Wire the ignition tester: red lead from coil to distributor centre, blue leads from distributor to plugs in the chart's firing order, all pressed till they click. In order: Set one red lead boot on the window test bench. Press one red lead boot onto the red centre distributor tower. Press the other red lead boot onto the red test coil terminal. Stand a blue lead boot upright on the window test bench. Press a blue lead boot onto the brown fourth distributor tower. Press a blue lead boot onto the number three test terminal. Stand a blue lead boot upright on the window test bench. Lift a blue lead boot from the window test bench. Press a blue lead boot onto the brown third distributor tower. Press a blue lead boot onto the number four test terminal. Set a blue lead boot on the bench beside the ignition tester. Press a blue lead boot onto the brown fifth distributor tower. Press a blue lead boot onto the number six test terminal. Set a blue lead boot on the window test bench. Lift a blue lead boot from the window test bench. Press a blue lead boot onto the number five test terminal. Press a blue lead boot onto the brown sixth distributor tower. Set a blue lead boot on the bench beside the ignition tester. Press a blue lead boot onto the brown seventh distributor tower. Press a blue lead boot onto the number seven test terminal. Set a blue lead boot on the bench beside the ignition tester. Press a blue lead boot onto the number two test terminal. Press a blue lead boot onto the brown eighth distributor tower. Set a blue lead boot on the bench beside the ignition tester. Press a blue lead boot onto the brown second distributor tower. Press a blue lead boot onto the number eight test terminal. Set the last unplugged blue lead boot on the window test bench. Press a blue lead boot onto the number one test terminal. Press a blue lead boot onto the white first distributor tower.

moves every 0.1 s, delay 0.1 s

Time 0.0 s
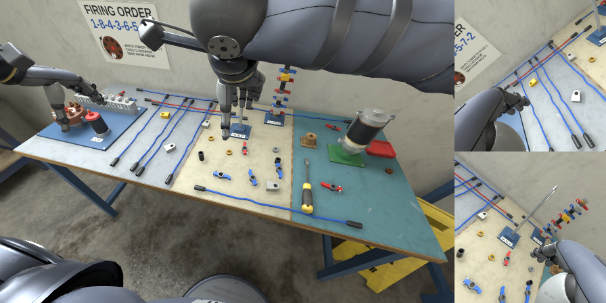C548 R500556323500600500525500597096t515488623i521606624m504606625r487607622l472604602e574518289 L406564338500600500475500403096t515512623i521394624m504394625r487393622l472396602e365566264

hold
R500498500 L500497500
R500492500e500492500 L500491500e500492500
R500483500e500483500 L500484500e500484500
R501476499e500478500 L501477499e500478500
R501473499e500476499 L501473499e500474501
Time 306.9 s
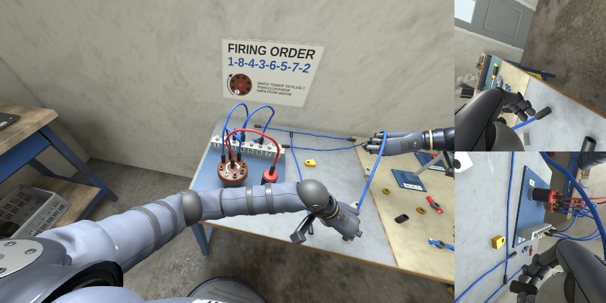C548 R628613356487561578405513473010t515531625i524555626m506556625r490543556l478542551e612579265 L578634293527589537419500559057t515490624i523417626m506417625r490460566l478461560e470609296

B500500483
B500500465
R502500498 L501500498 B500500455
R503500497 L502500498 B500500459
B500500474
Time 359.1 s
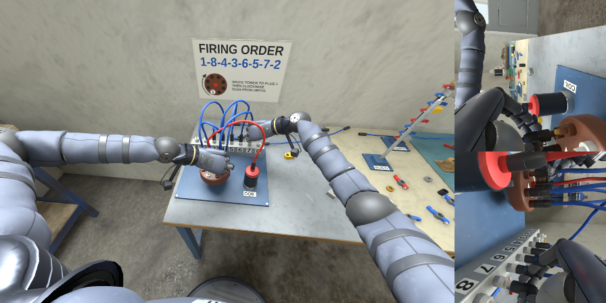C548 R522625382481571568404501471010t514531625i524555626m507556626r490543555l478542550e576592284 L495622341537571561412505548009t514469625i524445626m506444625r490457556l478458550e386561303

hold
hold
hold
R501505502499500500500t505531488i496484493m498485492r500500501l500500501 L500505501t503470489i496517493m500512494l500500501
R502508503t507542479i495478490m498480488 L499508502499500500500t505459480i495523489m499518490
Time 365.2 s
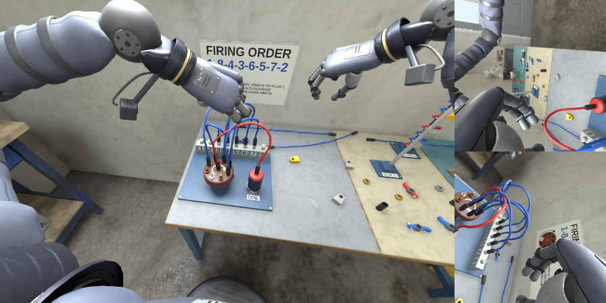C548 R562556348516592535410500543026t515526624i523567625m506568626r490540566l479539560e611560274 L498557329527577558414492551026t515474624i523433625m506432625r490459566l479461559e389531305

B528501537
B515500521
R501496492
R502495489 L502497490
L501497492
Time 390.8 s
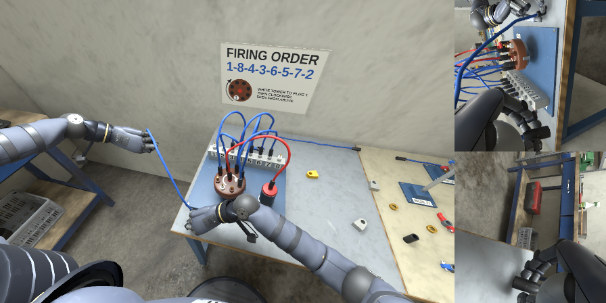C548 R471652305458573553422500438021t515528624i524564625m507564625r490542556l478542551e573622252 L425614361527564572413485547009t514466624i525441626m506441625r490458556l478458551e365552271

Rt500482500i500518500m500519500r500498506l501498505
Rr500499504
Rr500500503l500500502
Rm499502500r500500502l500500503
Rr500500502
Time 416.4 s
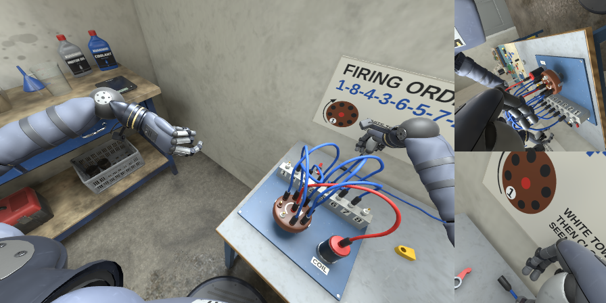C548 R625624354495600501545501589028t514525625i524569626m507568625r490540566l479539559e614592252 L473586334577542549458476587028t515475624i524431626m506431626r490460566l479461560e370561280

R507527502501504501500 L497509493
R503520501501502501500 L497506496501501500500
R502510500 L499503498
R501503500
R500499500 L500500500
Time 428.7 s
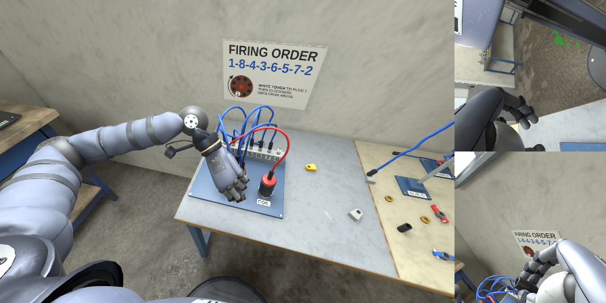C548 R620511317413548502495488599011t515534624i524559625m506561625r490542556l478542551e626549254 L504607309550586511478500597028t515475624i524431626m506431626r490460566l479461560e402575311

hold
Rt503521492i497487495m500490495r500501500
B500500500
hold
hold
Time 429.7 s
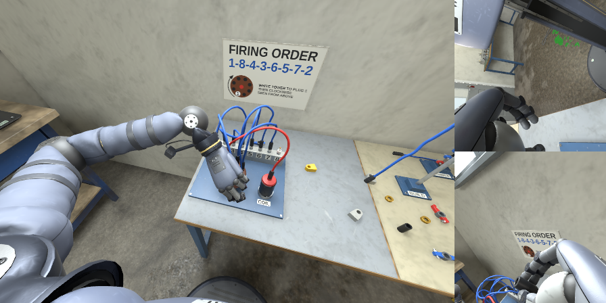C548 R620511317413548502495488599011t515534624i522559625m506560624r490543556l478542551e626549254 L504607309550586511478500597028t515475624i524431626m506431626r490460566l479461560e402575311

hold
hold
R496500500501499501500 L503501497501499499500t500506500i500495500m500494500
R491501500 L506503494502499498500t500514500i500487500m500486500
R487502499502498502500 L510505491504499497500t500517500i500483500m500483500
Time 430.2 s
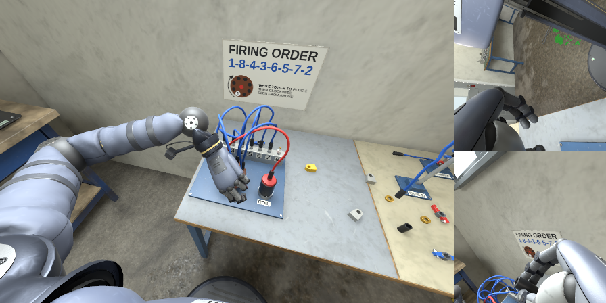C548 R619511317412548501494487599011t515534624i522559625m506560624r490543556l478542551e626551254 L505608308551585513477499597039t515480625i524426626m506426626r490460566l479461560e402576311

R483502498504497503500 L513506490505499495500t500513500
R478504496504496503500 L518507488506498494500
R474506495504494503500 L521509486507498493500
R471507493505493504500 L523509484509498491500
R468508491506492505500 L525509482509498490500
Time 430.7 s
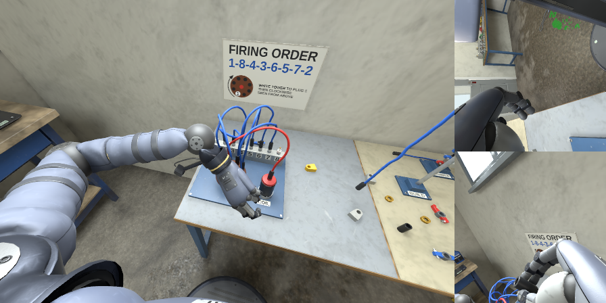C548 R606513314410543497487479597011t515534624i522559625m506560624r490543556l478542551e625562253 L515612302560576525473490596064t515493625i524413626m506414625r490460566l479461560e405581311

R465509488506490505500 L527509480510497489500
R463510487505489505500 L528510479511497488500
R464513484505489505500 L525511480510498488500
R467515482505489505500t501522492i499488496m500491496 L522512482509498489500
R470516480504489504500 L520513484509498490500
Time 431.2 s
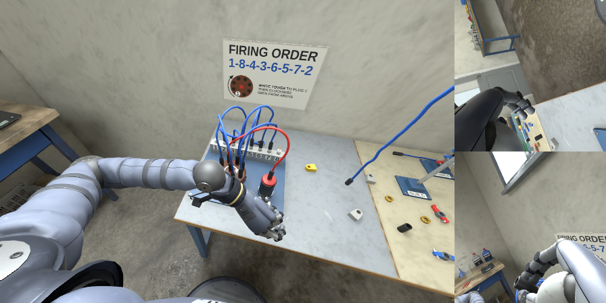C548 R587520306408535483471468590011t515534624i522559625m506560624r490543556l478542551e620579253 L530617292572557540466480592064t515493625i524413626m506414625r490460566l479461560e412593308

R474516479503490503500 L518513487508498491500
R478516479502491503500 L515513489506499493500
R482514479502492502500 L513513492505499495500
R485513479502494502500 L512515495504499496500
R487513478501495502500 L511516497502499497500
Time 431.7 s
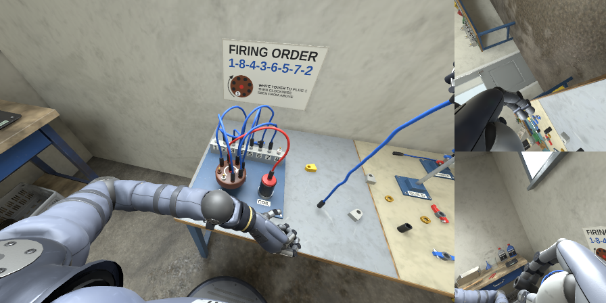C548 R576528294410532471460462583011t515534624i523559626m507560625r490543556l478542551e616591250 L538624287577543547460474588064t515493625i524413626m506414625r490460566l479461560e417604301

R490513478 L511517499501499498500
R492512478500498500500 L512517502501499499500
R493510479 L513516505
R494508480 L513514506
R495506480 L513513506
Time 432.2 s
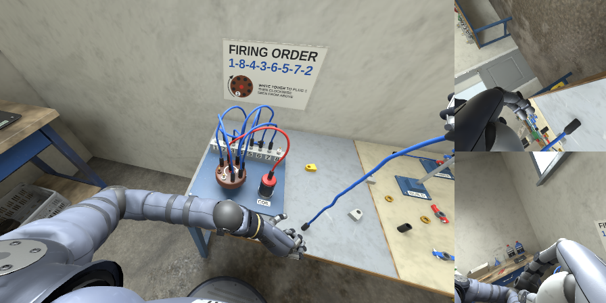C548 R571534282410531468458461582011t515534624i523559626m507560625r490543556l478542551e614599242 L546633288577541549459474587064t515493625i524413626m506414625r490460566l479461560e422609299

R495506480 L513513506
R495505481 L513512506
R496505483 L511511505
R496504486 L510509504
R496504488 L508508504
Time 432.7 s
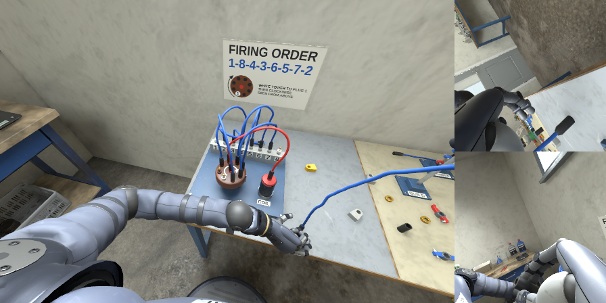C548 R569536273410531468458461582011t515534624i523559626m507560625r490543556l478542551e612604236 L552639291577541549459474587064t515493625i524413626m506414625r490460566l479461560e428610300

R497503490 L507506503
R498502491 L506506503
R498502493 L504504502
R499501495 L503503501
hold
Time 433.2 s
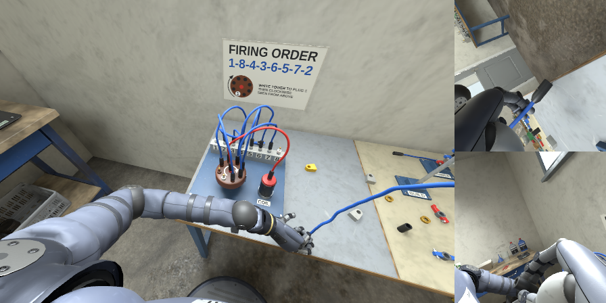C548 R568538269410531468458461582011t515534624i523559626m507560625r490543556l478542551e611606233 L555641292577541549459474587064t515493625i524413626m506414625r490460566l479461560e431610300

hold
Rt503522492
hold
Lt500495500i500504500m500504500
L499500498497500502500t500487500i500512500m500512500
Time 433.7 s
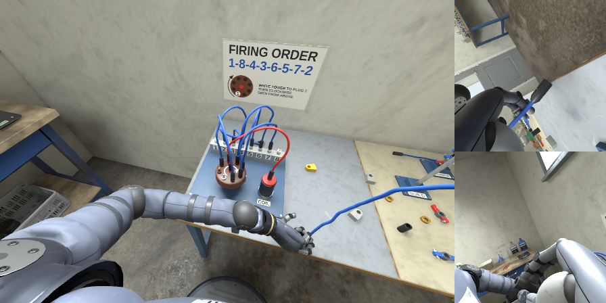C548 R568538269410531468458461582011t515534624i523559626m507560625r490543556l478542551e611606233 L555642292577541548459474587060t515491625i524415626m506416626r490460566l479461560e431610300

L499501496494500505500m500512500
L499502494490499508500t500489500i500511500m500511500
L498503493487499510500t500491498i500504499m500505498r500500499l500500499
L498503493485499511500t500500499i500503500m500503500r500499500
L498503493485499511500t500494499i500505499m500505499r500500499
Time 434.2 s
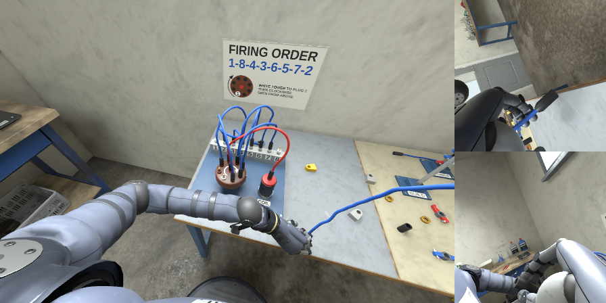C548 R568538269410531468458461582011t515534624i523559626m507560625r490543556l478542551e611606233 L554643289569560540461485591033t515476623i524427625m506428624r490460566l479461559e435607304

R499500500 L499503492485499511500t501482496i499511498m500510498r500500498l500499498
L499503493485499512500t500498500i500502500m500501500r500500501l500499500
L499503493485499512500t500506501i500496501m500496501r500500501l500500501
L498504493486498511500
L497506493488499509500
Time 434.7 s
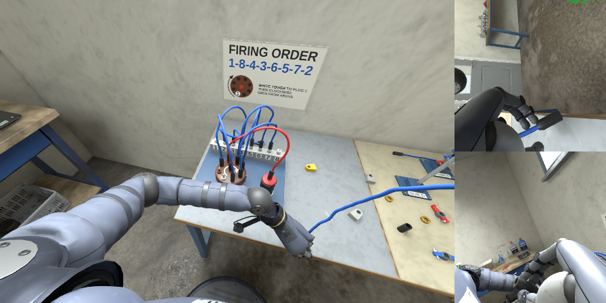C548 R568538269410531468458461582011t515534624i523559626m507560625r490543556l478542551e611606233 L552646284553582522460502592031t515476624i523429625m506430625r490460566l479461560e441604307

L497508493490499507500
L496509495494499505500
L496508496497500503500
L498505498
hold
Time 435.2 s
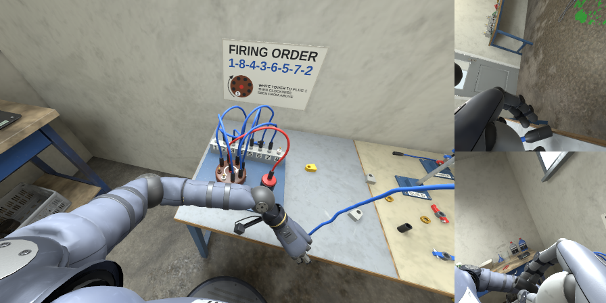C548 R568538269410531468458461582011t515534624i523559626m507560625r490543556l478542551e611606233 L550650281546588513459508591034t515478624i523428625m506429625r490460566l478461560e443605306

L500500500
hold
Lt500497500i500504500m500504500
Lt500496500i500505500m500505500
L500500500t500496500i500505500m500505500
Lt500496500i500505500m500505500
Li500505500m500505500
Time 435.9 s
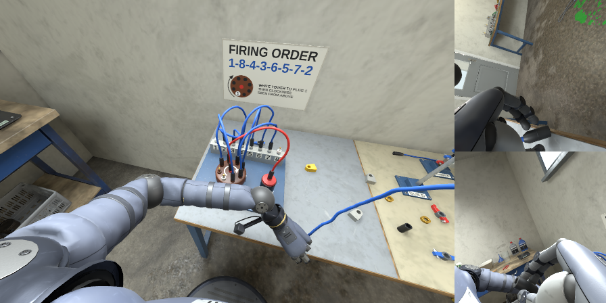C548 R568538269410531468458461582011t515534624i523559626m507560625r490543556l478542551e611606233 L550650282546588513459508591025t515474624i523433625m506434625r490460566l478461560e443605306

Lt500497500i500505500m500505500
Lt500497500i500505500m500505500
Lt500497500i500505500m500505500
Lt500496500i500506500m500505500
Li500504500m500505500
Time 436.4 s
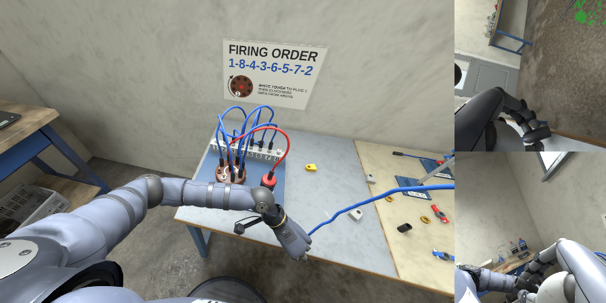C548 R568538269410531468458461582011t515534624i523559626m507560625r490543556l478542551e611606233 L550650282546588513459508591014t515470624i524441626m506441625r490460566l478461560e443605306

Lt500498499i500502499m500501499
R500500500 Lt500491498i499505498m500503498r500500498l500500498
Lt501484495i499507497m499506496r500500497l501500497
Lt502482495i498508497m499507497
Li498509497m499508497r500500497l501499497
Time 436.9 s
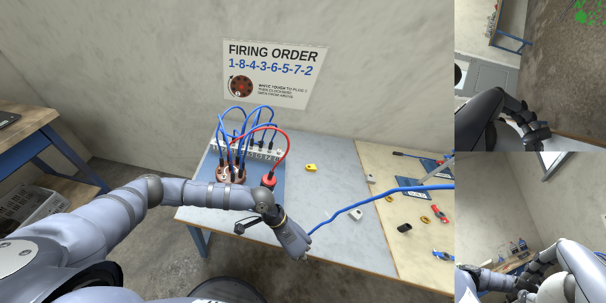C548 R568538269410531468458461582011t515534624i523559626m507560625r490543556l478542551e611606233 L550650281546588513459508591011t515469624i524442625m506443625r490460564l479461558e443605306

Lr500500497
Ll501500498
Lr500500497l500500498
hold
Lr500499497l500500498
hold
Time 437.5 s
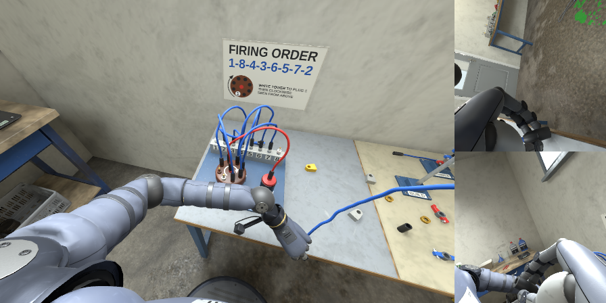C548 R568538269410531468458461582011t515534624i523559626m507560625r490543556l478542551e611606233 L550650282546588513459508591010t515468624i523442626m506444625r490459558l479460553e443605306

Lr500499498l500499498
hold
hold
Lr499499499l500499499
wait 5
R497502501502498498500 L499495500
R493504502503497497500 L499488501
R488505502504495495500 L498482502500499499500
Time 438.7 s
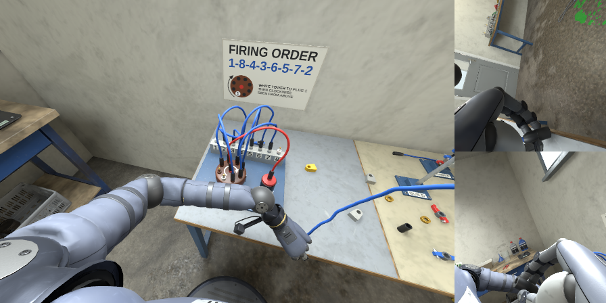C548 R567538269412533467455461580011t515534624i523559626m507560625r490543556l478542551e611606234 L550649282546588513459508591010t515468624i524442626m506444625r490458556l478458551e442605307

R484505502505494493500 L496477503501499498500
R480504502507492491500 L494471505501499498500
R477501500509490490500 L492467506502498498500
R475497498509489491500 L491467506502498498500
R475493496510489492500 L489468507502498497500
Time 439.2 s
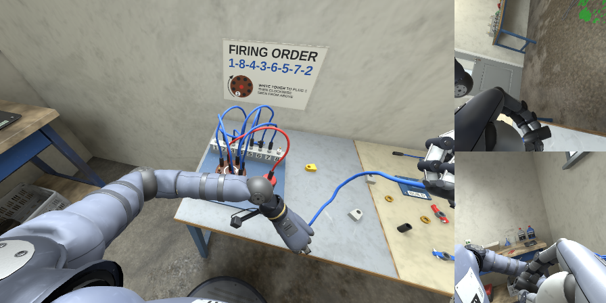C548 R557541269423550460438460568011t515534624i523559626m507560625r490543556l478542551e612600244 L547634284549586517457507590010t515469624i524442626m506444625r490458556l478458551e438599311

R475489494510489493500 L488470509503497497500
R476486493510489494500 L487472510503497497500
R477486493511489494500 L487473510503497497500
R478488493512490495500 L487475510503497497500
R479490493512490496500 L486477510503497497500
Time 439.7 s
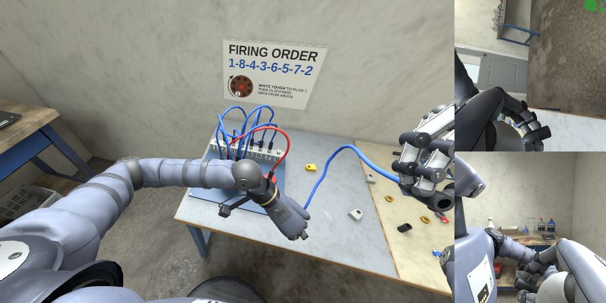C548 R545535266440567457421458544011t515534624i523559626m507560625r490543556l478542551e610589261 L541619289552582523452505588010t516469624i524442626m506444625r490458556l478458551e430593314

R480492494512490497500 L485480511503497497500
R481495495513491497500 L485482511503497497500
R482498496513491498500 L486485511503497498500t501483494i498510496r500499499
R484502497514492498500 L486487512503498498500
R486505498514492499500 L485489512503498498500
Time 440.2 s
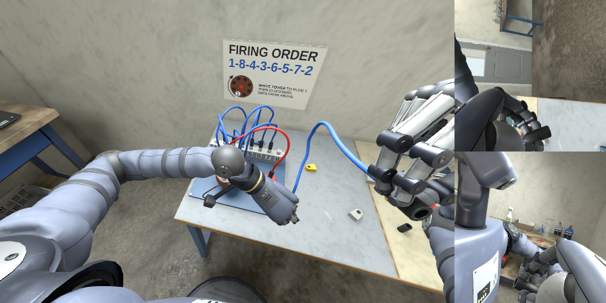C548 R535533264451580465413455519011t515534624i523559626m507560625r490543556l478542551e603581274 L533609295555578531448503585010t516469624i523442626m506444625r490458556l478458551e420588314

R487508499514492500500 L485490513502497499500
R487511500515493500500 L485492513502497499500
R488513502515493500500 L484493513502498499500
R489513502515493500500 L483494513502498499500
R489513503515494500500 L482492515503497499500
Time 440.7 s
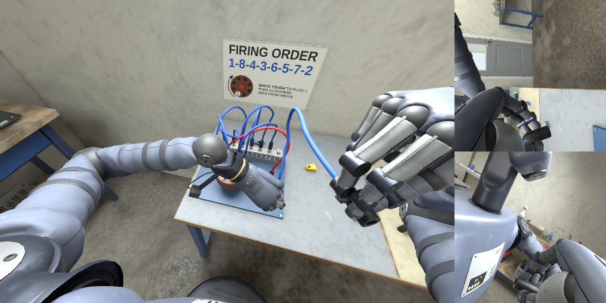C548 R528540265456588484411454491011t515534624i523559626m507560625r490543556l478542551e595583279 L524604304555575537444501583010t515468624i523442625m506444625r490457556l478458551e410584312

R488512505516495499500e484504508 L480491517503496498500
R486509507516496498500e487498509 L477488519503496498500
R485506510515496496500e496489508 L473484521504496498500
R485504512514497494500e503481507 L470480524505496498500
R485502513514499493500e500478509 L467479525504496499500
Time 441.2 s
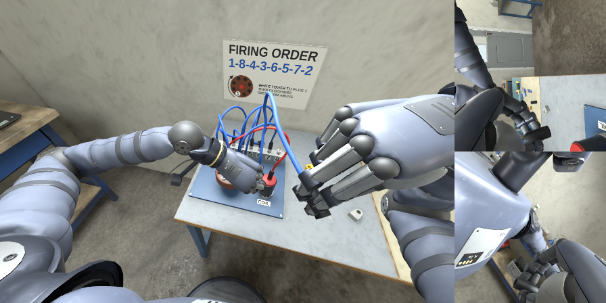C548 R522544270461592504411463474011t515534624i523559626m507560625r490543556l478542551e591580283 L513597313555571545438498579010t515468624i523442625m506444625r490457556l478458551e395577306

R484502513513499493500e495479510 L464477526504496499500
R484503513512499493500e498480508 L461477527503497500500
R485508511510498494500e503484503 L458479527502499501500t500483495
R487513510510497495500e500495502 L457481527501500502500
R488520509510495497500e495509500 L457483526500500503500
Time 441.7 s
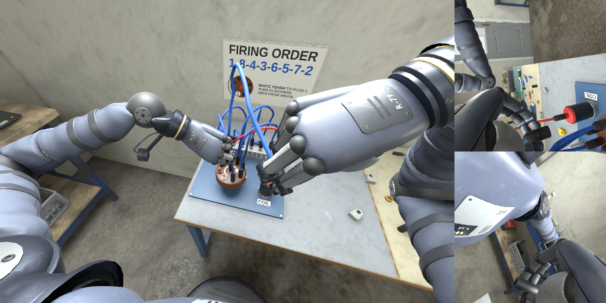C548 R514547277473593523408482465011t515534624i523559626m507560625r490543556l478542551e590571287 L492586328553568551435494576010t515469624i523442625m506444625r490457556l478458551e381567295

R487527509509494499500 L458487526500500504500
R486534511509494500500 L460491525500500504500
R486539512509495501500t504522492i499488495 L463495523499500504500
R486544514508496501500 L468499522500500503500
R487547515508496501500 L472503520501499502500
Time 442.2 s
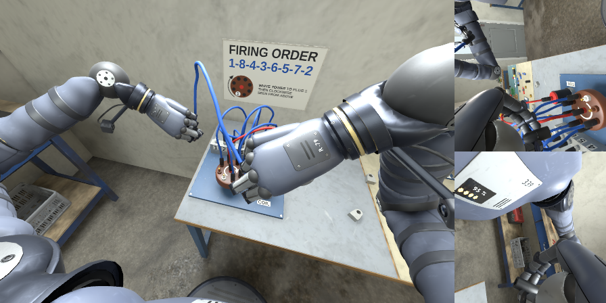C548 R506565284471589536412490453011t516533624i524559625m507560625r490543556l478542551e588587281 L470580341549571550435491576010t515469624i523443625m506444625r490457555l478458551e375563289

R487549517507497501500 L477505518501498501500
R486549518507498501500 L481507516501498501500
R487550518506499501500e498535472 L485509515501497501500
R487550518506499502500 L488511514501497500500
R487550518506499502500 L489512513502497500500
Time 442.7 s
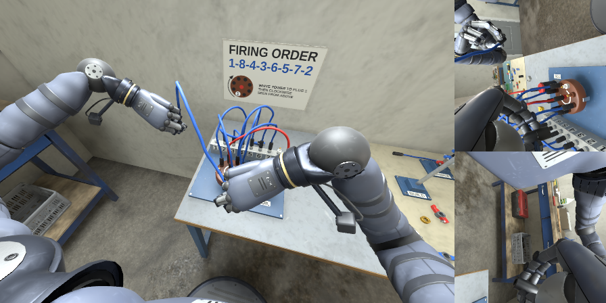C548 R499591294468583545414495448011t516533624i524558625m507560625r490543556l478542551e587606267 L459584351546571553433489573010t515469624i523443625m506444625r490457555l478458551e374563287

R488550519506499501500 L490513513502496500500
R489550518505500501500 L491515513502496500500
R489550517505500501500 L491518514502496499500
R489551516504500501500e493517478 L491521515503495499500t502482494i499510497m500509496e498501497
R489552516504500501500 L491523516503494499500e499501498
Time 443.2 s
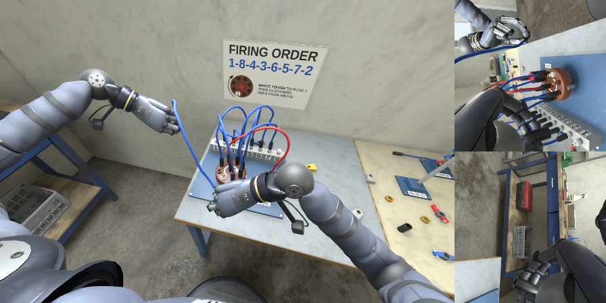C548 R492618304465578553415498447011t516533624i524558625m507560625r490543556l478542551e585616254 L454592359543568559428487568010t515469624i523443625m506444625r490457555l478458551e373564285

R490551514504499501500 L492527517503494499500
R492549512504499501500 L492531519503494499500
R494544509503500501500 L493531518503494500500
R496536507 L494527515502495500500
R497527504501500501500 L495521511502496499500
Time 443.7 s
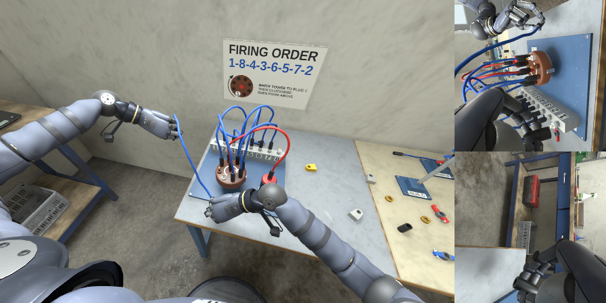C548 R488644310464574557416500446011t516533624i524558625m507560625r490543556l478542551e581621247 L449607369537565567421485559010t515469624i524443626m506444625r490457556l478458551e374568286

R499518503 L497517508502497499500
R500509501 L498509504501498500500
hold
R500500499 L500499500
hold
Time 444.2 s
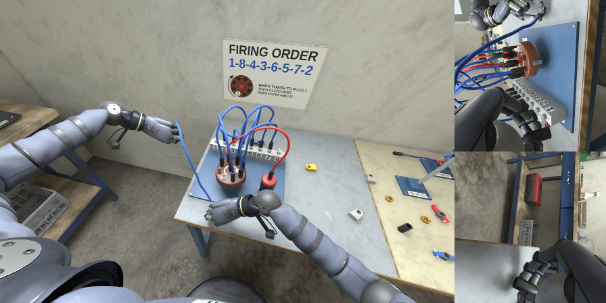C548 R487651312463573557416500446011t516533624i524558625m507560625r490543556l478542551e581622246 L448613372535563569418484556010t515469624i524443626m506444625r490457555l478458551e375570286

Rt502517494i498491497m499493497
Rt501506498i499497499m500498499
Rt500499500i500501500m500501500
Rt500498500i500502500m500502500
Rt500497500i500503500m500503500
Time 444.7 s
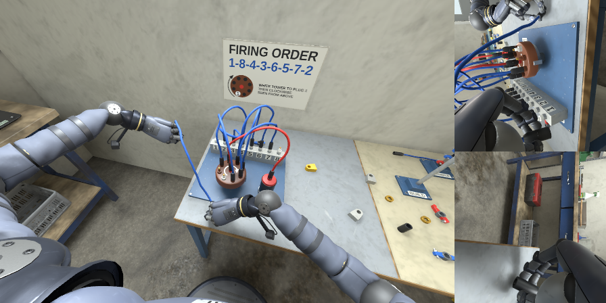C548 R487651312463573557416500446014t516532624i524560626m507561625r490543556l478542551e581622246 L448613372535563569418484556010t515469624i524443626m506444625r490457555l478458551e375570286

Rt500496500i500504500m500504500
Rt500489500i500513500m500512500r500498503l500499504
Rt500482500i500520500m500519501r500499503l500499503
Rr500498507l501498506
Rt499490500i499510500m499509500r500500504l500500503
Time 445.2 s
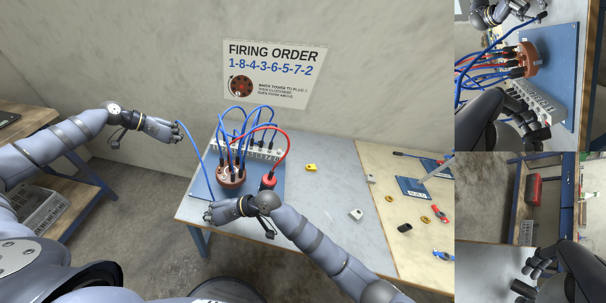C548 R487651312463573557416500446044t516517625i524577626m507577625r490542559l478541554e581622246 L448613372535563569418484556010t515469624i524443626m506444625r490457556l478458551e375570286

Rr500500504l500500503
Rr500500502l500500502
hold
Rr500500502
Rr500499502l500500501
R500499500
R501498499499500499500
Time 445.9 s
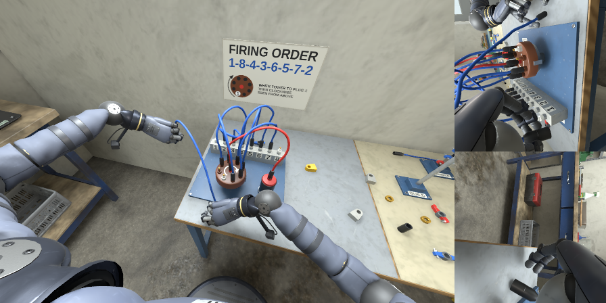C548 R487651312463573557416500446057t515511624i524582626m506583625r490541566l478540558e581622246 L448613372535563569418484556010t515469624i524443626m506444625r490457556l478458551e375570286

R503494498497500497500l501499501
R504491498495500496500
R505488498493500495500
R506485497491500495500
R506484496490500494500
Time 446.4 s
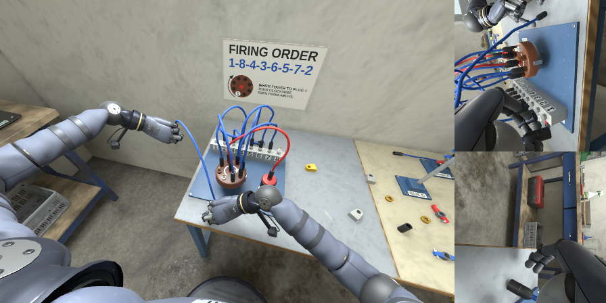C548 R489647310468580551416500446057t515511624i524582626m506583625r490540566l479539560e581619251 L448613372535563569418484556010t515469624i524443626m506444625r490457556l478458551e375570286

R506484496490500494500
R505487497493500495500
R504491498495500497500
R502496499497500498500
hold
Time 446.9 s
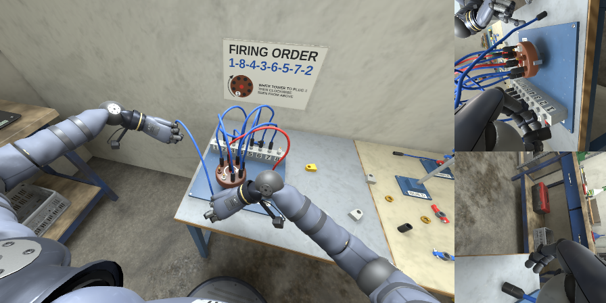C548 R492640308475589539416500446057t515511624i524582626m506583625r490540566l479539560e581616257 L448613372535563569418484556010t515469624i524443626m506444625r490457556l478458551e375570286

hold
R499503501497500500500t500504500i500496500m500496500
R497507503494501499500t500511500i500489500m500489500
R494512505492501498500t501506500i500498500m500497500
R492515507491501498500t500501500i500498500m500498500
